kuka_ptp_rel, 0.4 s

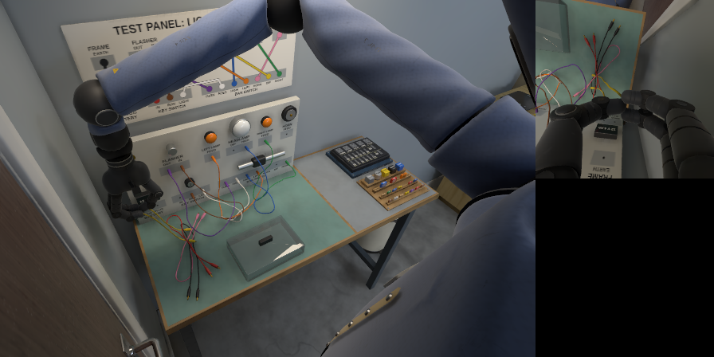R joints 108 1 -116 88 -65 18 90, 766 168 255, 1 1 -100, 6 100 1, 0, tips 0 -10 159, 15 4 160, -15 5 160. Torso joints 868. Base. Camera 110 247 912, 57 -47 -68, -62 -79 3

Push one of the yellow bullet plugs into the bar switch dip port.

PTP_REL {A1 5.91, A2 1.80, A3 3.77, A4 3.09, A5 -3.69, A6 4.61, A7 0.98}
SET_torso({t1 -0.8})
